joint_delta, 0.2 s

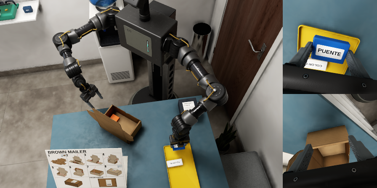R joints 89 22 -94 92 -63 9 66, 542 -54 137, -4 42 -91, -100 -9 0, 80. L joints 101 67 -122 96 -67 2 -17, 451 531 70, 1 0 -100, -70 71 0, 74. Torso joints 799. Base. Camera 938 749 1489, -39 -37 -84, -61 79 -7

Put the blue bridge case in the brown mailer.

R500500500501500499501500 L488445538545475493684490 B500500500
